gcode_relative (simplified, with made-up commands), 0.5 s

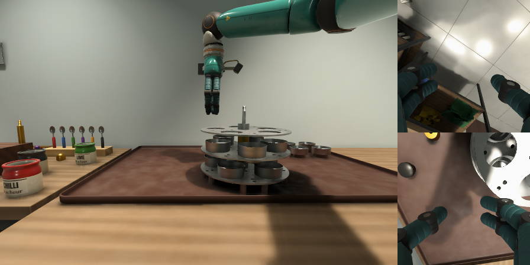R 508 -489 166, 0 1 -100, -59 81 1, 40, tips 0 -29 145, 12 28 147, -12 29 147. L 456 357 176, 0 0 -100, 24 97 0, 66, tips 0 42 145, 12 -41 147, -12 -40 147. Base. Head -46 7. Camera 158 -66 160, 69 -71 -12, -72 -70 0

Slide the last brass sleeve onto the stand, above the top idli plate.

T1 G91 G1 X-27.8 Y-82.5 Z-59.9 A-0.3 B-0.2 C-0.5 S40.6
T2 G91 G1 X0.0 Y0.0 Z0.0 A0.0 B0.0 C0.0 S66.8
